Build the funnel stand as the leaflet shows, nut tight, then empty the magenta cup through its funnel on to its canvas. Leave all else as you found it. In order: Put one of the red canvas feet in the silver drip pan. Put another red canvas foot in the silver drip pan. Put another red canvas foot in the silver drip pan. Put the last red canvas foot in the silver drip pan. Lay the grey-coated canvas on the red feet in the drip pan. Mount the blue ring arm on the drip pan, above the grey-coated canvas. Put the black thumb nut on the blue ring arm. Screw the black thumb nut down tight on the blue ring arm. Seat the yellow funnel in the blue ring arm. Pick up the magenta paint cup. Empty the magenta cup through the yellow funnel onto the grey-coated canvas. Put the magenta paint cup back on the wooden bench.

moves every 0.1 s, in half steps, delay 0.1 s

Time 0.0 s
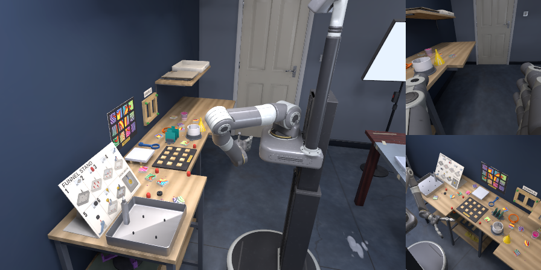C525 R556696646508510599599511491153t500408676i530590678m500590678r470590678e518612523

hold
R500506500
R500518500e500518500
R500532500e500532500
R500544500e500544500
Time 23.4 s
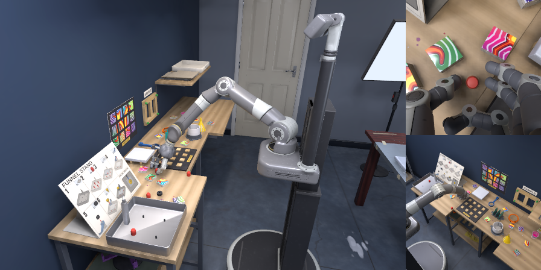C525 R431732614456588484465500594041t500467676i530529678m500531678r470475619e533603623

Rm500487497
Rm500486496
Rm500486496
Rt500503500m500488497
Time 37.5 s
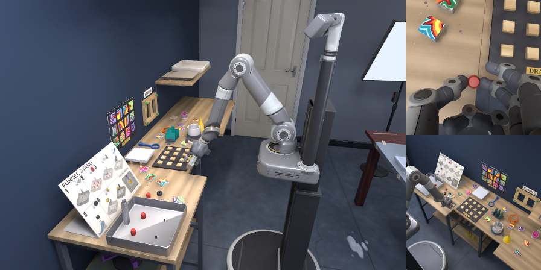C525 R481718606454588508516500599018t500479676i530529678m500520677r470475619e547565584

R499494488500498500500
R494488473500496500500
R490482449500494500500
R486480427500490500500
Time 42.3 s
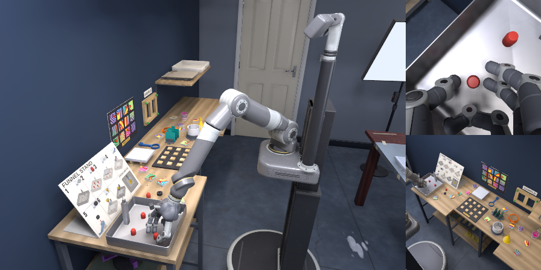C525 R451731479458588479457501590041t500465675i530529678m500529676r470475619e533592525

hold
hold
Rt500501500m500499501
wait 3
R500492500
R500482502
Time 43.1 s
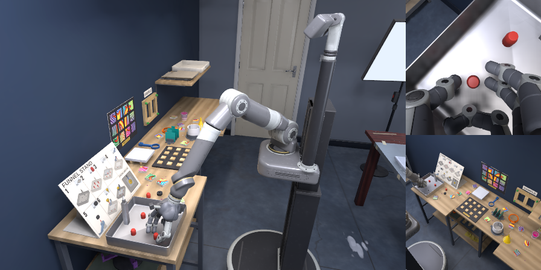C525 R451731479458588479457501590040t500467676i530529678m500530678r470475619e533592525

R499466508502502500500
R496452518
R491446535500504500500
R483446557500508500500
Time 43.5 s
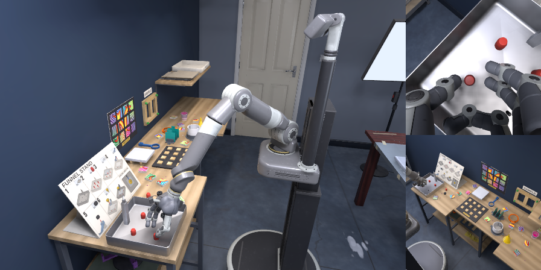C525 R450722482457588480458500591040t500467676i530529678m500530678r470475619e536588527

R477454576500508500500e499466562
R474464588500508500500
R471476600500510498500
R471484602500510498500
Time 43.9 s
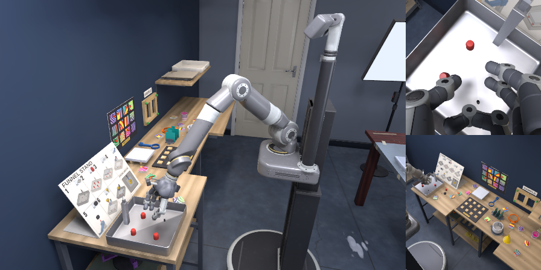C525 R445713500456588483464500593040t500467676i530529678m500530678r470475619e536580539

R469490604500510500500
R469494604500510500500
R471500604500508500500
R471504602500508500500
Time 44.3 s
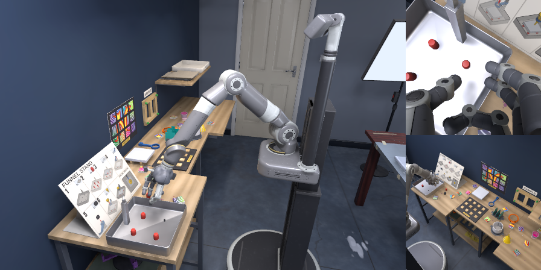C525 R438711523455588487471500596040t500467676i530529678m500530678r470475619e533578553

R471512602500510500500
R474520596500510500500
R477530582500508500500
R480534563500508500500
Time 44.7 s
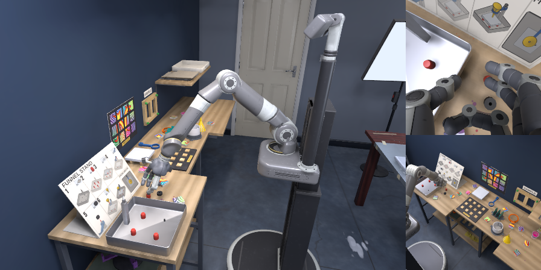C525 R432714545454588490478500598040t500467676i530529678m500530678r470475619e529580566

R489530539
R494522522500502502500
R499510510500502502500
R500502504
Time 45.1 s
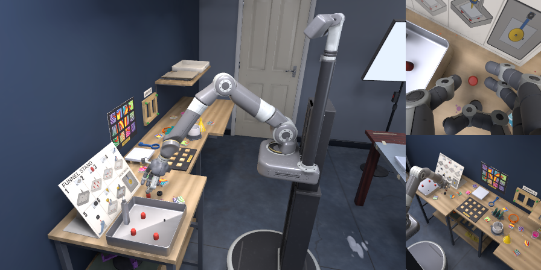C525 R429720553454588491481500598040t500467676i530529678m500530678r470475619e526585571

hold
hold
R500508500
R500518500
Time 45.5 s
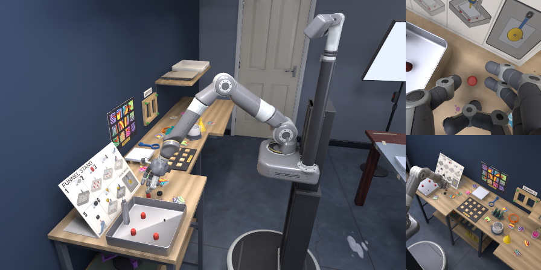C525 R429721553454588491481500598040t500467676i530529678m500530678r470475619e525585571

R500528500
R500534500
R500534500
R500532498
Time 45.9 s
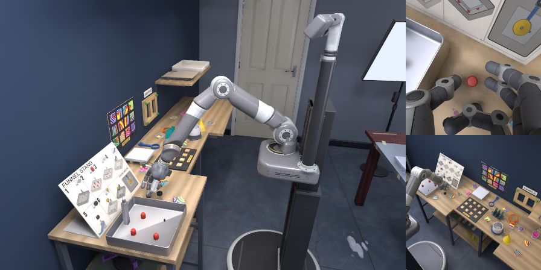C525 R429727553454588491481500598040t500467676i530529678m500530678r470475619e523589570

R500522500
R500514500
hold
hold
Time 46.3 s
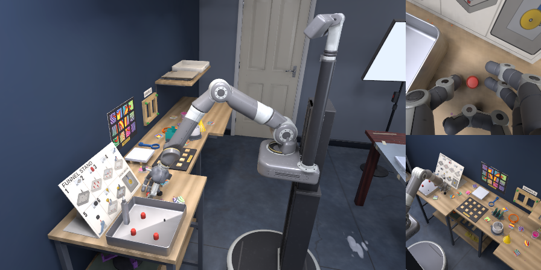C525 R429732552454588491481500598040t500467676i530529678m500530678r470475619e521592569

R502500502
hold
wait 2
Rt500510500m500491500
Rm500487497
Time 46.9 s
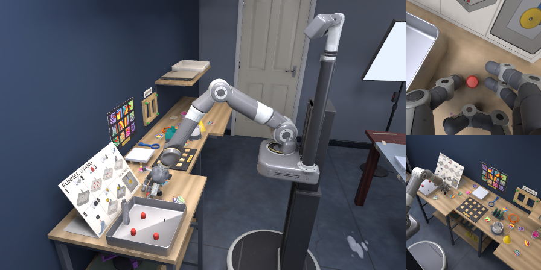C525 R429732553454588491481500598040t500467676i530529678m500530678r470475619e521592569

Rm500486496
Rm500487496
Rt500504499m500488496
Rt500506499m500487496
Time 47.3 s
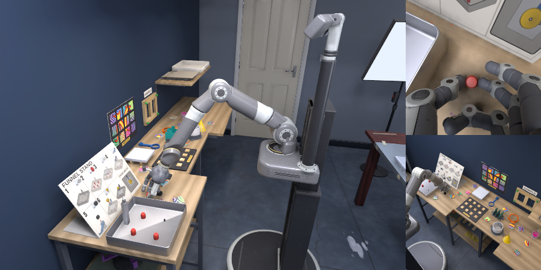C525 R429732553454588491481500598020t500474676i530529678m500517676r470475619e521592569

Rt500509498m500487494
Rt500512497
Rt500514496
Rt500516495
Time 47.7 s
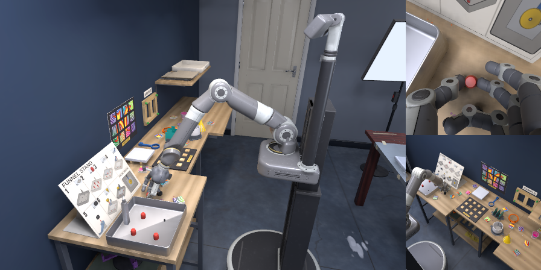C525 R429732553454588491481500598018t500475677i530529678m500516675r470475619e521592569

hold
hold
R500494500
R500486500
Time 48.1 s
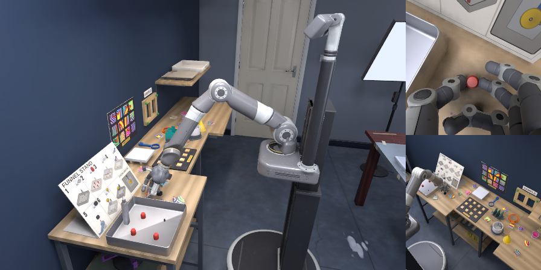C525 R429732553454588491481500598018t500477677i530529678m500518675r470475619e521592569

R500474500
R500462500
R500456500
R500454500
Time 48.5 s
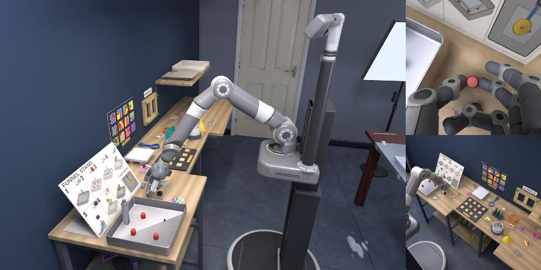C525 R429725553454588491482500598018t500477677i530529678m500518675r470475619e523589570

R500464498
R500476500e509488511
R500490500
hold
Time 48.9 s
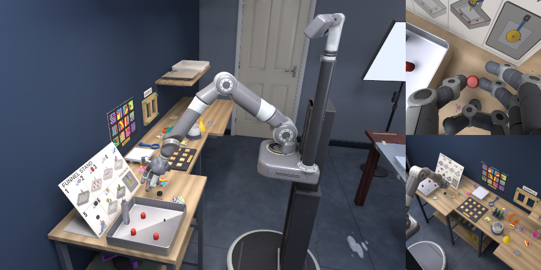C525 R429718553454588491482500598018t500477677i530529678m500518675r470475619e526584571

hold
R500500500
R500498500
R505488494500502500500
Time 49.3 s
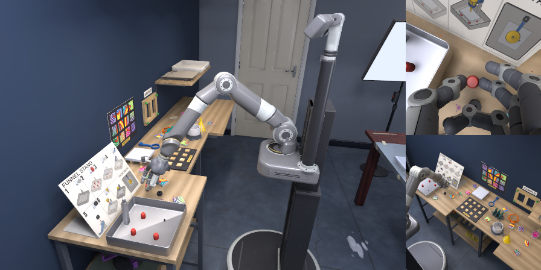C525 R429718553454588491481500598018t500477677i530529678m500518675r470475619e526584572

R512478483500506500500
R525468464500512500500
R539464447500516500500
R546470434500516500500
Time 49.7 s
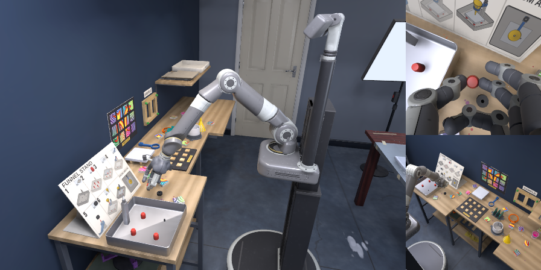C525 R433713547453588494488500599018t500477677i530529678m500518675r470475619e530580566

R548478430502516498500
R550486430502516498500
R550496428500516500500e544490408
R548502428500516500500e542498411
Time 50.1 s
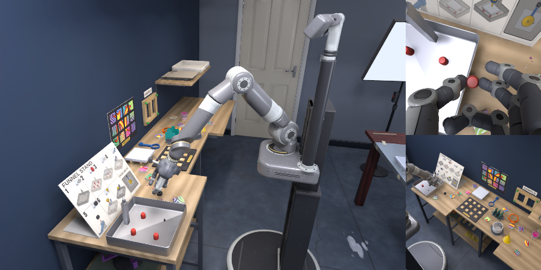C525 R444708532453588500500501600018t500478677i530529678m500518675r470475619e540573545

R548508428502516500500e544506408
R553518426502518500500e547516404
R553526426502518500500e549526404
R546532432500518500500e542532411
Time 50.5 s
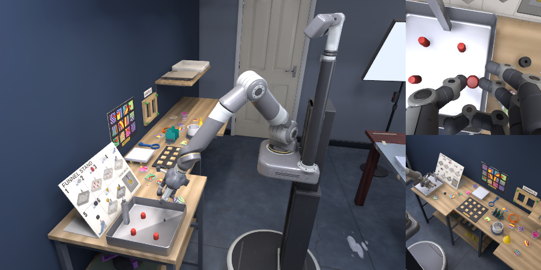C525 R456711516453588506513500599018t500478677i530529678m500518675r470475619e550574526

R541540441500516500500
R528538458502512500500
R516530477502508500500
R507516491
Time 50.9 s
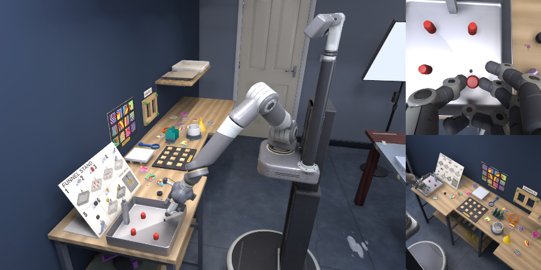C525 R464719504454588512524500597018t500477677i530529678m500518675r470475619e558582508

R502504498
hold
hold
R494502501498500500500
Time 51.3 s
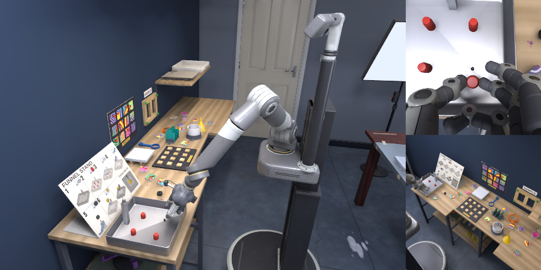C525 R464721504454588512525500597018t500478677i530529678m500518675r470475619e559584506

R488506505494500499500
R481512506492500501500
R477516508492500501500
R479520508492500501500
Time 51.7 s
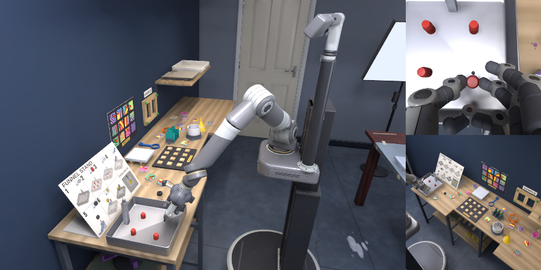C525 R461723505454588508525504597018t500478677i530529678m500518675r470475619e555584508

R481522506492500501500
R488522505
R496522502
R498520500
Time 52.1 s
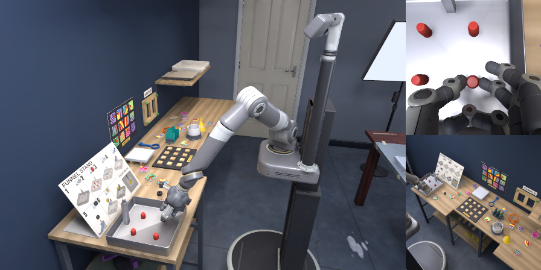C525 R457728506454588505525508597018t500478677i530529678m500518675r470475619e549587511

R500516500
R500510500
R500506500
hold
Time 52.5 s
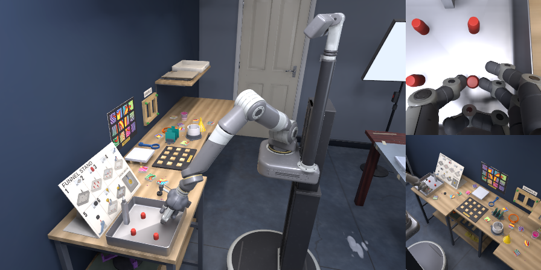C525 R457731506453588505525508597018t500478677i530529678m500518675r470475619e548590510

hold
Rt500487500m500508500
Rt500487499m500506499
Rt500489498m500506498
Rt500490499m500510501
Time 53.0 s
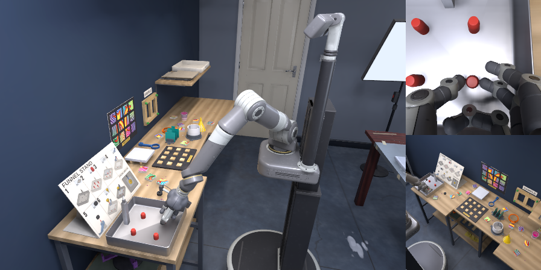C525 R457731506453588505525508597029t500471676i530529678m500522675r470475619e547590510

Rt500498500m500508503
Rt500501501m500504503
Rm500501502
Rt500503500
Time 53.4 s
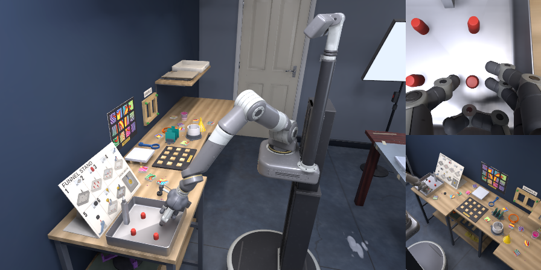C525 R457731506453588505525508597044t500465676i530529678m500531677r470475619e547590510

Rm500499502
Rt500501500m500499502
Rm500499502
hold
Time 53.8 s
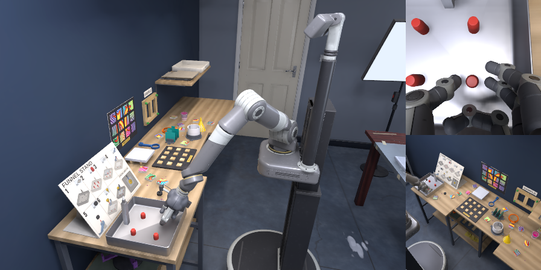C525 R457731506453588505525508597040t500467676i530529678m500530679r470475619e548590510

R500502500m500501500
R500498500m500501499
R500490500m500503498
R500472502m500501498
R500458502m500500499
R500452500m500499501
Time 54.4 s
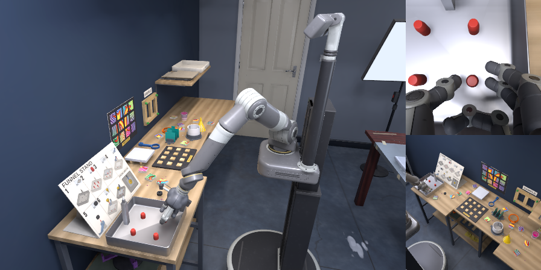C525 R457728506453588505525508597041t500467676i530529678m500531677r470475619e549588511

R500454500
R500464500
R500476500
R500488500
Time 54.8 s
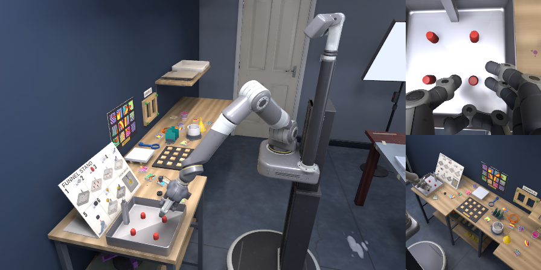C525 R457718506453588505525508597041t500467676i530529678m500530678r470475619e552581514

hold
hold
hold
R497490508t500492500i500578492m500508500r500537551
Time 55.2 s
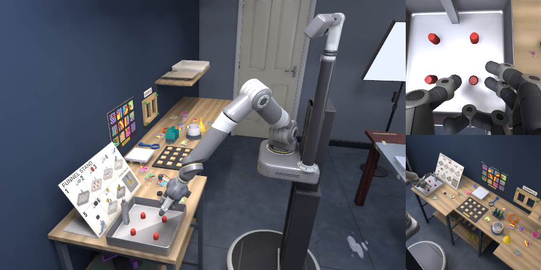C525 R457716506453588505525508597040t500467676i530529678m500530678r470475619e553580515

R492478519t500484500i500595480m500517500r500612560
R487468539500500502500t500476500m500524500r500638531
R479464558502500502500t500473500m500526500r500606493
R469466578502498502500t500472500i500510492m500527500r500551480
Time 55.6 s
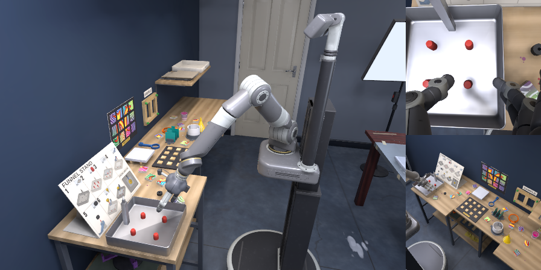C525 R455711512453588505525508597077t500450676i530619662m500550679r470588679e553577519

R462470593502498502500t500473499m500527499r500516489
R461478603502500502500t500470499m500524500r500513490
R459484605502500502500t500477499m500519499
R459492607502500502500r500506495
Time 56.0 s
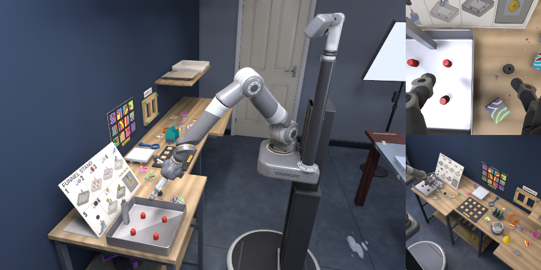C525 R447705533451587506524507597145t500415676i530625657m500583679r470622659e548572532

R459494607502500504500t500496500
R459496607502500504500t500499500m500501500
R459498605502500502500
R459498605502500502500
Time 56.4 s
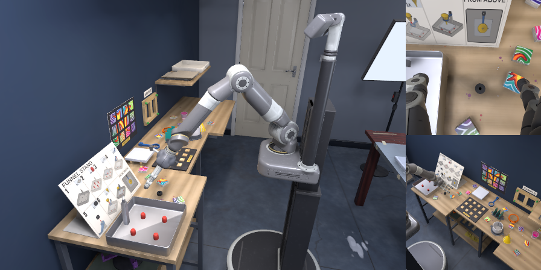C525 R437704557449586508523505597153t500408676i530625657m500590678r470624657e540572548

R459498607502500504500e474512588
R459498607502498504500
R459498607502498504500
R459496607502500502500
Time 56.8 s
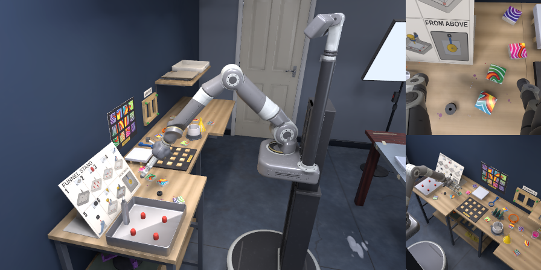C525 R427704580447584508522504597153t500407676i530625657m500590678r470625657e534575567

R461498605502500502500
R459498607504500504500
R459498607
R459498605502500504500
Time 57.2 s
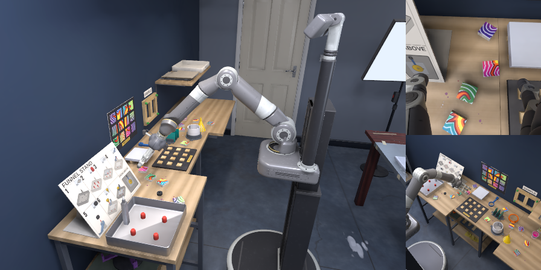C525 R418703604446583510522502597153t500407676i530625657m500590678r470625657e530581585

R459500607502500504500
R459502605502498504500
R459506603502498504500e495558576
R461514603504500504500e492568570
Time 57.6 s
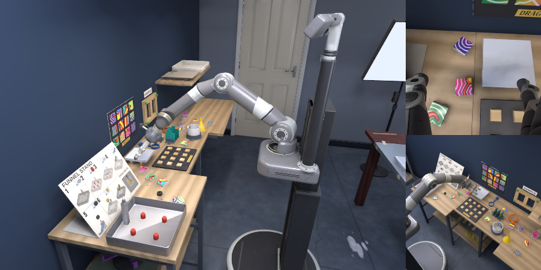C525 R408704628444582511521502598153t500407676i530625657m500590678r470625657e528591602

R463524599e491576557
R469532584502500504500
R474534564502500504500
R482530541502500504500
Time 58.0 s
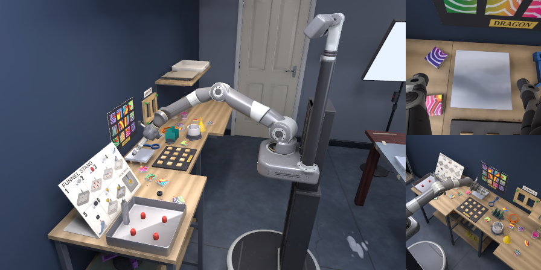C525 R400709648443581512521501598153t500407676i530625657m500590678r470625657e526608616

R490524521
R495512508502500502500
hold
hold
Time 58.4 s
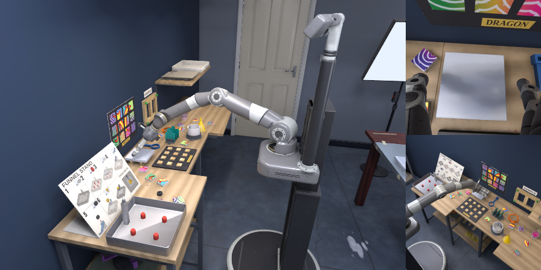C525 R398714653441580512521500598153t500407676i530625657m500590678r470625657e525616619

R500500500
hold
R500508500
R498514500
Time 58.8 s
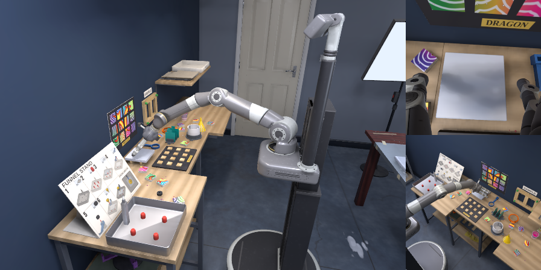C525 R398714653441580513521500598153t500407676i530625657m500590678r470625657e524616619

R498526500
R498534500500502500500
R500538500
R500536500
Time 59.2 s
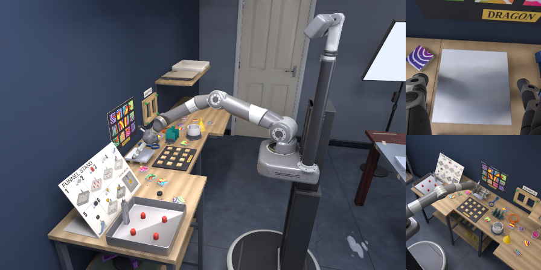C525 R398720653441580513522500598153t500407676i530625657m500590678r470625657e523620618

R500532500
R500522500
R500516500
R500510500
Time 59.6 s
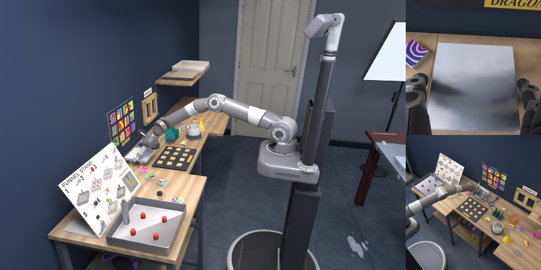C525 R398726653441580513522500598153t500407676i530625657m500590678r470625657e522625618

hold
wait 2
Rt500505500m500495500
hold
Rt500505500m500495500
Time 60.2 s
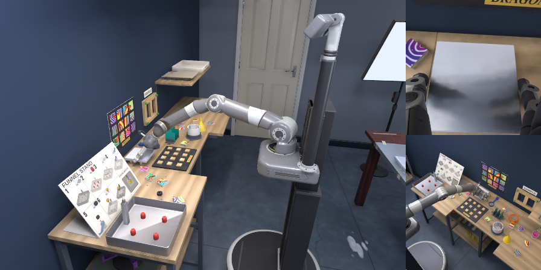C525 R398727653441580513522500598153t500409676i530625657m500589678r470625657e522626618

Rt500504500m500502500
Rt500502500m500500501
Rt500502501i500499501m500494502r500498502
Rt500503502i500495505m500489503r500493506
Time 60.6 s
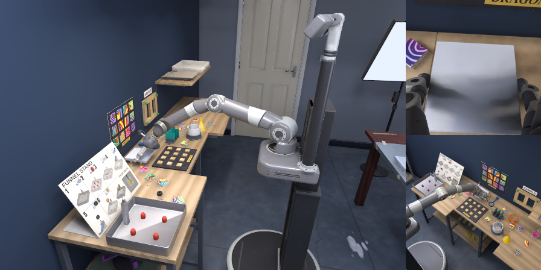C525 R398727653441580513522500598150t500414676i530625657m500588678r470625657e522626618

Ri500491507m500491502r500493506
Rt500505502i500491507r500492506
Ri500492506m500495501r500492506
Ri500492505r500492506
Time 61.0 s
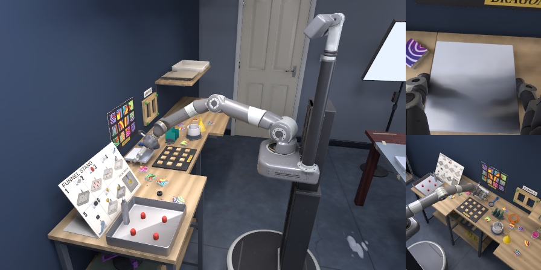C525 R398727653441580513522500598146t500414677i530617664m500583679r470617663e522626618

Ri500492505m500495501r500492505
Ri500492505r500492505
Rt500504501i500492505r500493504
Ri500493504m500495501r500493504
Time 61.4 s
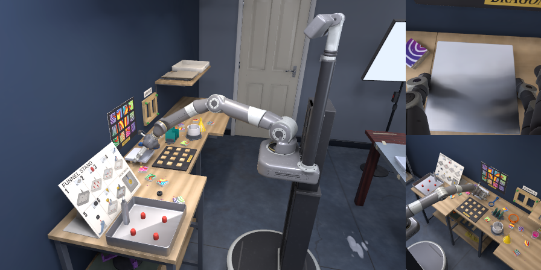C525 R398727653441580513522500598144t500415677i530607670m500582679r470607670e522626619

hold
R500496500
R500490500
R500478500
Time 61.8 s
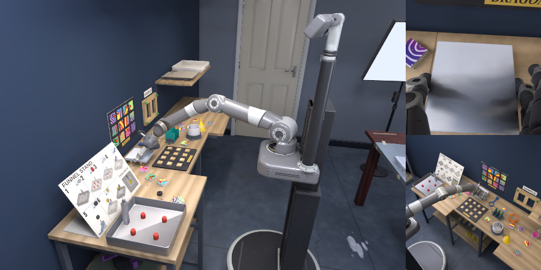C525 R398727653441580513522500598142t500416677i530601674m500581679r470601673e522626618

R500464500
R502452500r500499500
R502448500m500496501
R500454500
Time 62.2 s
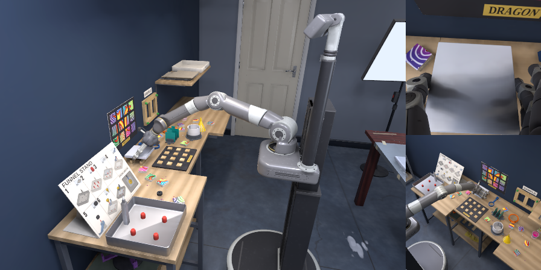C525 R398720653441580513522500598142t500416677i530601674m500581679r470600674e523620618

R500468500
R500482500
R500490500
hold
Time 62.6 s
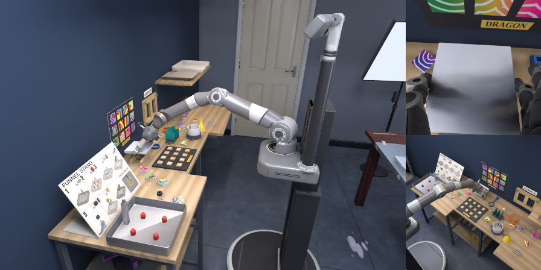C525 R398713653441580513522500598141t500416677i530601674m500581679r470600674e524616618

hold
hold
R500486500
R500468498
